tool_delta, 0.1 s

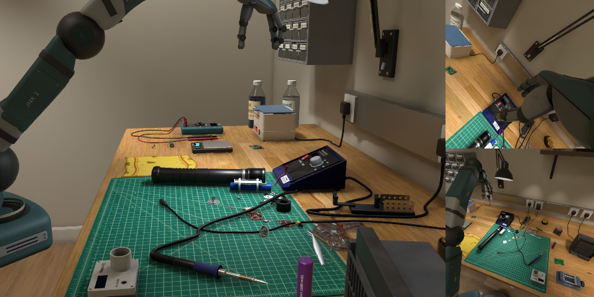R 89 13 1093, 0 100 0, 95 0 31, 65, tips 35 9 125, 22 92 128, 4 87 126. Camera 359, 0 25 97, 100 0 0

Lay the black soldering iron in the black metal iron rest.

R500500500500500500447t505538494i500477500m500479495
